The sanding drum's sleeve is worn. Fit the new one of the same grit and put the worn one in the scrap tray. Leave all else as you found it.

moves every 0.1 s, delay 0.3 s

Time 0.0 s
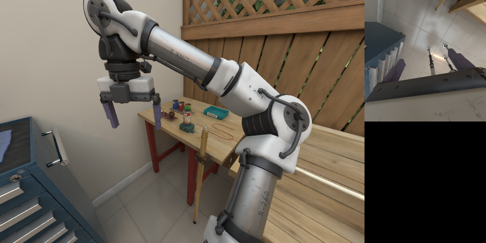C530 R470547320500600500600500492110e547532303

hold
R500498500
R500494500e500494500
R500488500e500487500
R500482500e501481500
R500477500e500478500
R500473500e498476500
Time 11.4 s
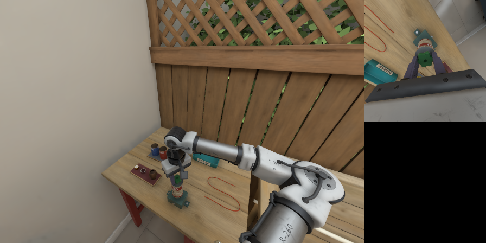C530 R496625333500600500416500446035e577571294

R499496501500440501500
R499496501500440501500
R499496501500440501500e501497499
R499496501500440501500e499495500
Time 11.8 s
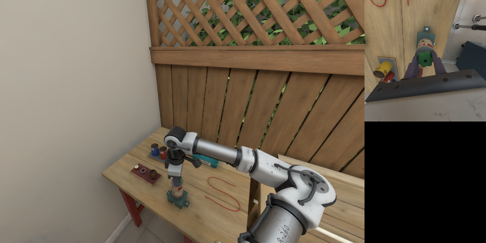C530 R496625333500600500496500400035e577576295

R499496500500440500500
R499496500500440500500
R499496500500440500500e500496500
R499496500500441500500e499492500
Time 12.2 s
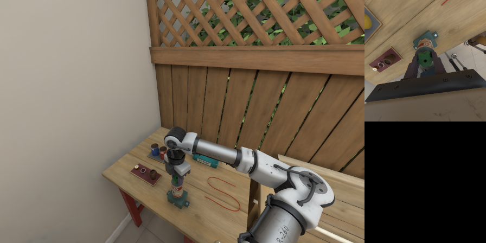C530 R496625333500600500574500433035e577578295

R499496500500441500500e501500500
R499496500500444500500e498507503
R499496500500451500500e498507503
R499496500500465500500
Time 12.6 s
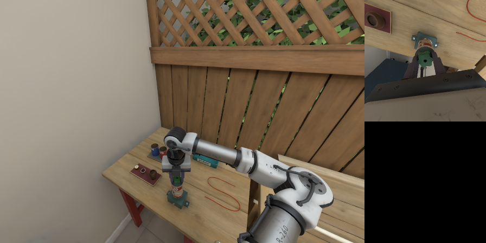C530 R496625333500600500600500502035e577578295

R499497500500483500500
hold
hold
R500497500500500500518
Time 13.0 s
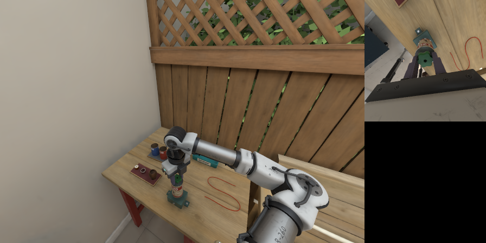C530 R496625333500600500574500567035e577581296

hold
hold
hold
R500500500500503500500
R500500500500517500500
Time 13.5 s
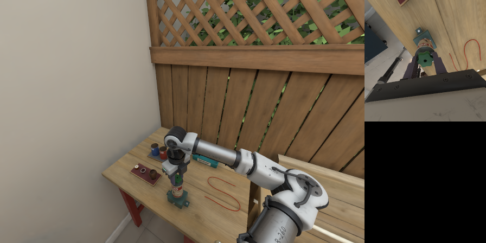C530 R496624333500600500573500568044e577581296

R500501500500533500500
R500502500500546500500
R500502500500553500500
R500501500500557500500
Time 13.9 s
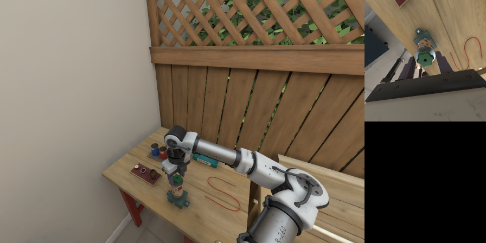C530 R496624333500600500579500561053e577581296

R500500500500558501500
R500500500500558501500
R500500500500558500500
R500500500500559500500
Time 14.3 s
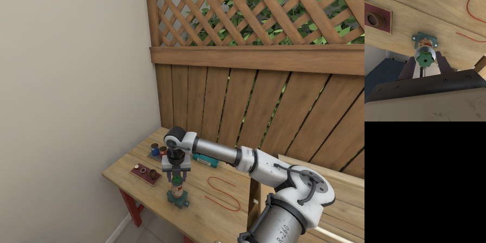C530 R496625333500600500600500492053e577576295

R500500500500559500500
R500500500500558500500
R500500500500558501500
R500500500500558501500
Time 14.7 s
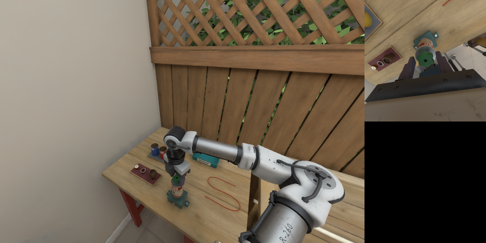C530 R496625333500600500560500420053e577570294

R500500500500558500500
R500500500500558500500
R500499500500558500500e497485497
R500499500500558500500
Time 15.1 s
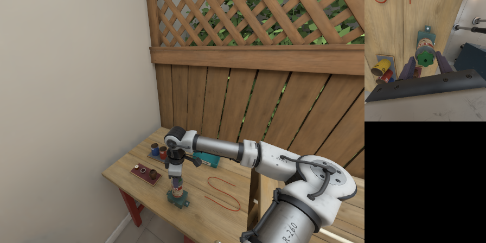C530 R496625333500600500480500402053e577564292

R500500500500558500500e497488498
R500500500500558500500e500500500
R500500500500558501500
R500500500500558501500e500502500
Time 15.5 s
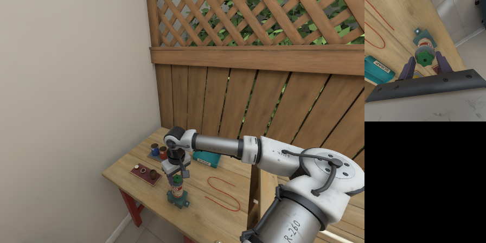C530 R496625333500600500414500450053e575557291

R500500500500558500500e500502501
R500500500500558500500e499498500
R500500500500557500500e500502501
R500500500500551500500
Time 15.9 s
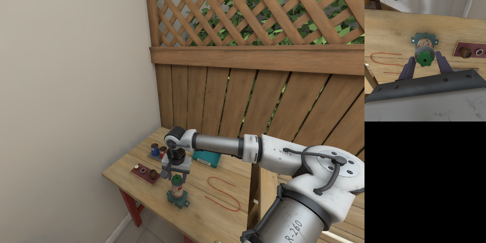C530 R496625333500600500405500531053e575556290

R500500500500542500500e498495500
R500500500500525500500
R500500500500510500500
hold
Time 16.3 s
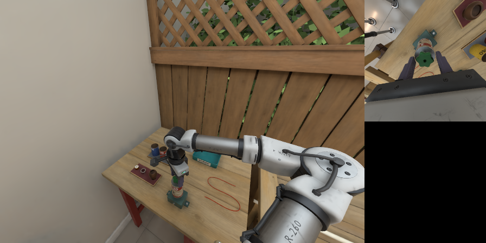C530 R496625333500600500456499590053e575556291

hold
R500499500500499500472
hold
R500500500
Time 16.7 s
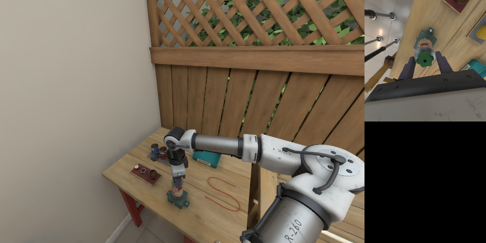C530 R496625333500600500478500598053e575555290

hold
hold
hold
R500500501500498500500
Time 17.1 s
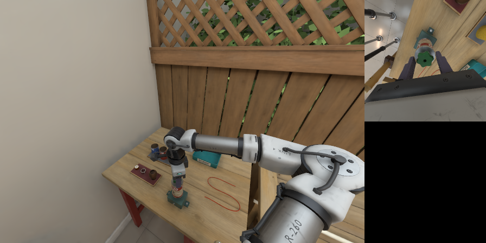C530 R496625333500600500478500597046e575555290

R500499501500484500500
R500499501500467500500
R500498501500453500500
R500498501500446500500
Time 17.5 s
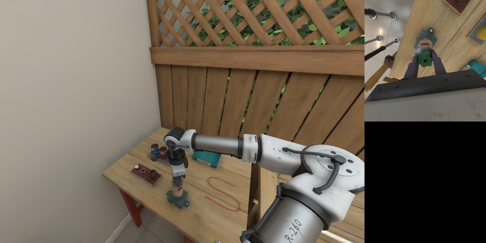C530 R496625333500600500477500597035e575555291

R500497501500443500500e503521505
R500497501500441500500
R499497501500441500500
R499497501500441500500
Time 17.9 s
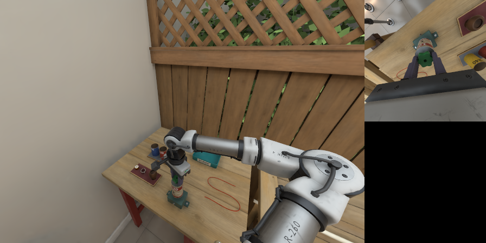C530 R496625333500600500433500574035e576560291

R499497501500441500500
R499497501500441500500
R499497501500441500500
R499497501500441500500
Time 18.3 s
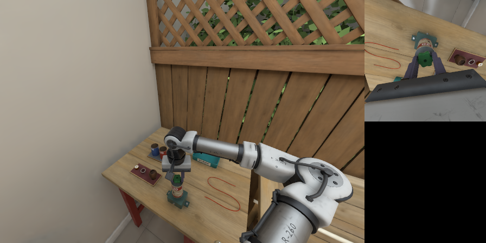C530 R496625333500600500401500489035e577568293

R499497501501441500500e498516505
R499497501501441500500
R499497501501441500500
R499497501501442500500
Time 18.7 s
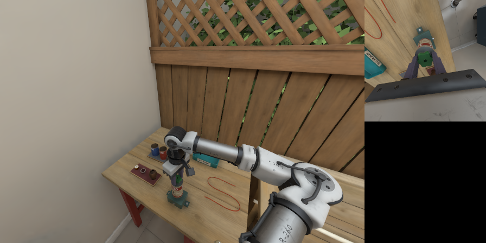C530 R496625333500600500443500418035e577573294

R499497501501442500500e501495499
R499497501501441500500
R499497500501441500500
R499497500501441501500
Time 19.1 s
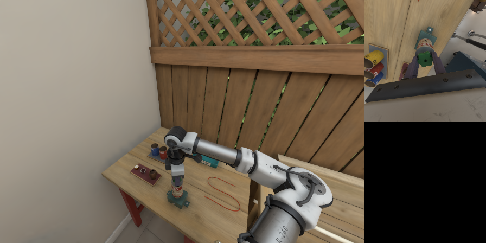C530 R496625333500600500523500403035e577579295

R499497500500441501500e499491499
R499497500500442501500
R499497500501442501500
R499497500500443501500
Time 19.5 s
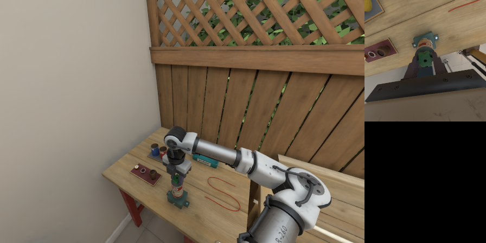C530 R496625333500600500588500453035e577580296

R499497500500448501500
R499497500500458501500
R499497500500475501500
hold
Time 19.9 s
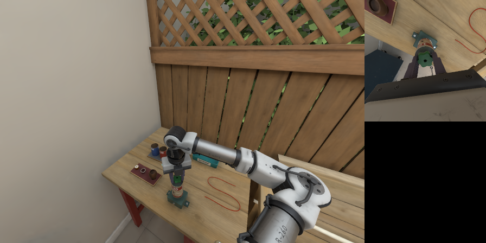C530 R496625333500600500594500534035e577580296

hold
R499497500500500501500
R499497500500500501518
hold
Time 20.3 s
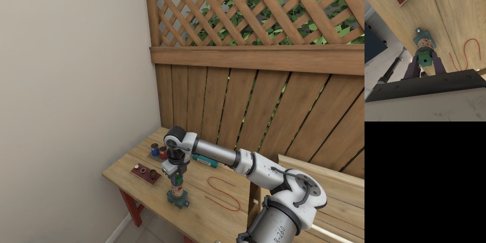C530 R496625333500600500573500568035e577582296

hold
hold
R500501500500503500500
R501501500500516500500
R500501500500532500500
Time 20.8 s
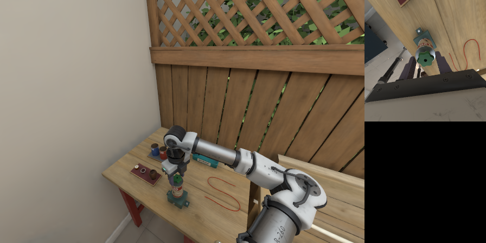C530 R496624333500600500573500568053e577582297

R500501500500546500500
R500501500500554500500
R500502500500558501500
R501501500500558501500
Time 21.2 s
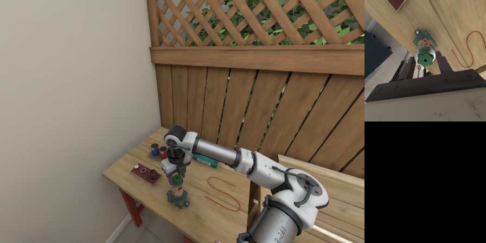C530 R496624333500600501587500550053e577581296

R500500500500558500500
R500500500499558500500
R500500500500558500500
R501500500500558500500
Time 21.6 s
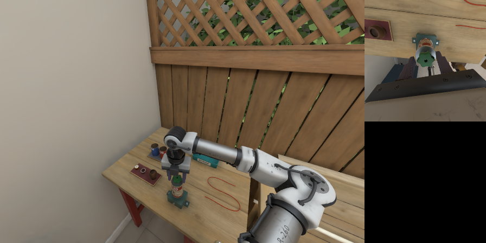C530 R496625333500600501596501471053e577576295

R500500500500558501500
R500500500500559501500
R500500500500558500500
R500499500500558500500
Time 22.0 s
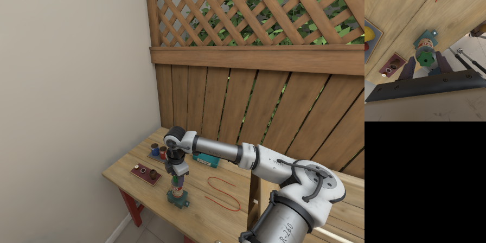C530 R496625333500600500542500409053e577570294

R500499500500558500500
R500500500500558500500
R500500500500558500500
R500500500500558500500
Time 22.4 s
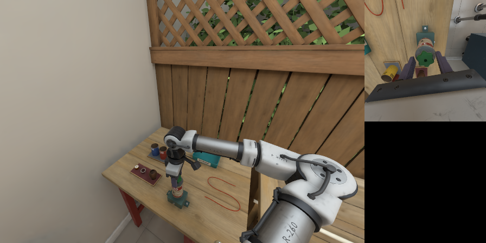C530 R496625333500600500470500405053e576563292

R500500500500558500500e500499500
R500500500500558501500
R500500500500558501500e502507501
R500500500500559500500e501503501
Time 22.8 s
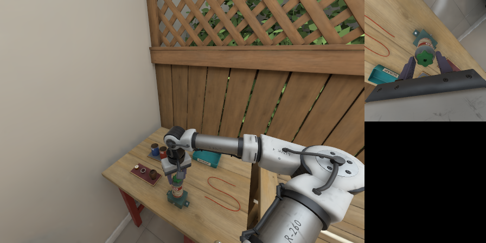C530 R496625333500600500405500469053e574555290

R499500500500558500500e499498500
R500500500500557500500e500503501
R500500500500551500500
R500500500500542500500
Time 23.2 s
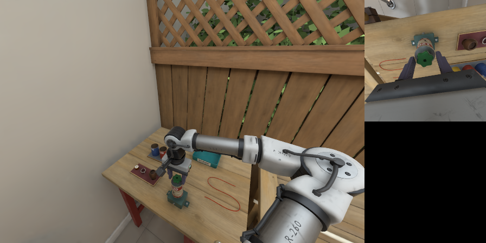C530 R496625333500600500414499550053e575557291

R500500500500525500500
hold
hold
R500500500500500500500
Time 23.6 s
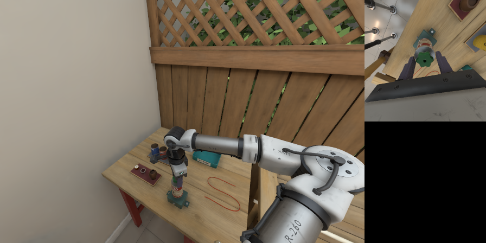C530 R496625333500600501470500595053e575555290

hold
hold
R500500500500500500472
hold
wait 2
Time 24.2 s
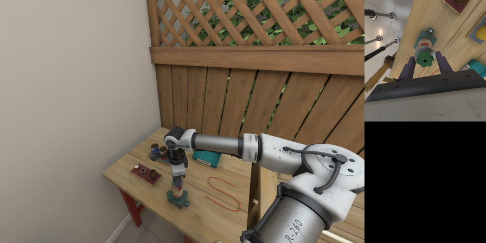C530 R496625333500600501478499597053e574554290

hold
hold
R500500501500497500500
R500499501500483500500e502509502
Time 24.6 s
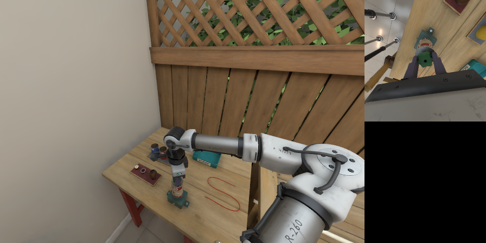C530 R496625333500600500478500597035e574554290

R500499501500468500500
R500498501500454500500
R500497501500446500500
R500497501500442500500
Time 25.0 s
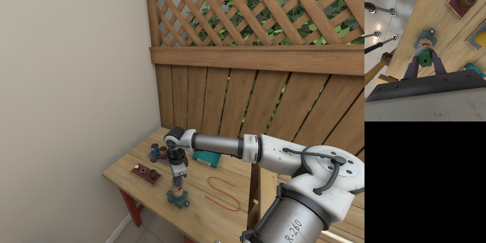C530 R496625333500600500463500593035e575555290

R500496502500441500500e503519505
R500496502500441500500e501519506
R500496502500441500500e501517505
R499496502500441500500e499515506
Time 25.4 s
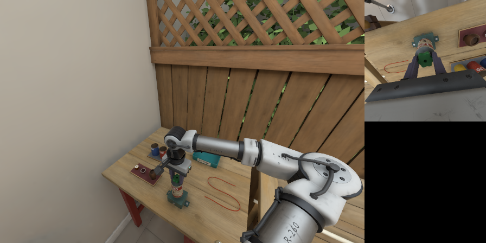C530 R496625333500600500409500541035e576562292

R499496502501441500500
R499496502501441500500
R499496502501441500500
R499496501501441500500
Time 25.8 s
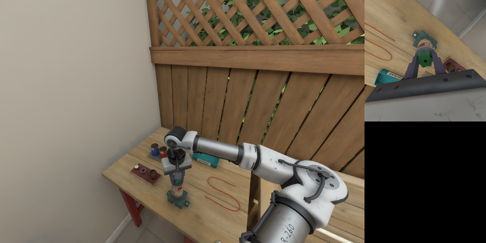C530 R496625333500600500409500459035e577570293

R499496501501441500500
R498497501501441500500e499514504
R498497501501441500500e499508503
R498497501501441501500e500494499
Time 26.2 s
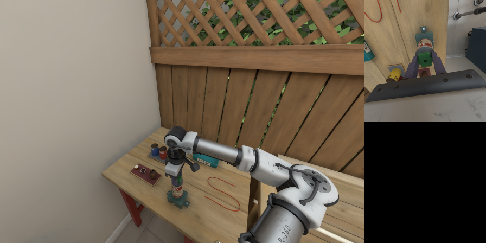C530 R496625333500600500470500404035e577575294

R498497501501441501500
R499497500501441500500
R499497500500441501500e498505502
R499496500500441501500e501493498
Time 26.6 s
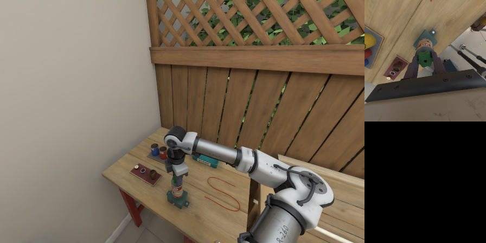C530 R496625333500600500552500414035e577578295

R499497500500441501500e500494499
R499497500500441501500
R499497500500443501500
R499497500500449501500
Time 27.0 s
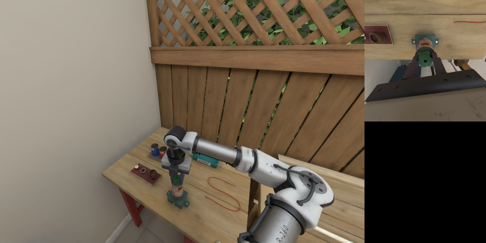C530 R496625333500600500598500482035e577578295

R499497500500458501500
R500497500500475501500
R500497500500490501500
hold
